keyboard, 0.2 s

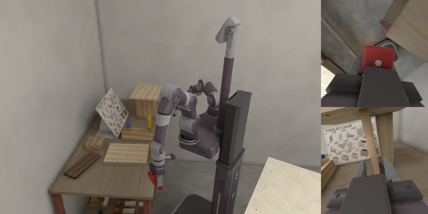R -6 1004 2021, -98 0 18, 18 -1 98, 46. L -15 978 1044, -1 100 0, -27 0 96, 46. Base. Camera 1908, 0 45 89, 100 0 0

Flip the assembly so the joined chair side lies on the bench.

R> a6 r1 w1 L> x10
